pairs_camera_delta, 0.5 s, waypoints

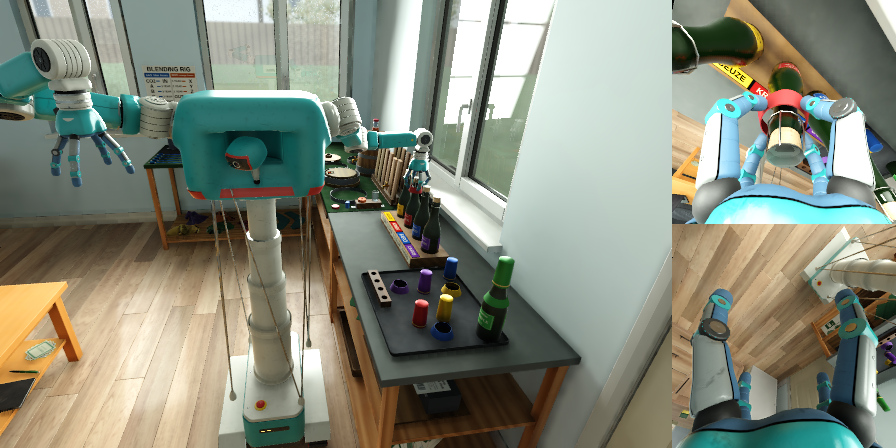R -515 -115 772, -2 90 44, 99 -5 14, 126, tips 0 -73 123, 72 0 123, 0 72 123, -72 0 123. L 355 -169 1613, -3 90 44, 100 0 7, 52, tips 0 33 123, 33 0 123, 0 -33 123, -33 0 123. Base. Camera 793, 2 -90 -44

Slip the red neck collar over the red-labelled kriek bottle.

R: position x=+0 y=+0 z=+0 thumb thumb_x=+0 thumb_y=+0 thumb_z=+0 index index_x=+0 index_y=+0 index_z=+0 middle middle_x=+0 middle_y=+0 middle_z=+0 ring ring_x=+0 ring_y=+0 ring_z=+0 | L: position x=-1 y=+29 z=+14 rotation rx=+0.1 ry=+0.0 rz=-0.1 grip=-4 thumb thumb_x=+0 thumb_y=-2 thumb_z=+0 index index_x=-2 index_y=+0 index_z=+0 middle middle_x=+0 middle_y=+2 middle_z=+0 ring ring_x=+2 ring_y=+0 ring_z=+0 | base forward=+0 left=+0 turn_left=+0.0
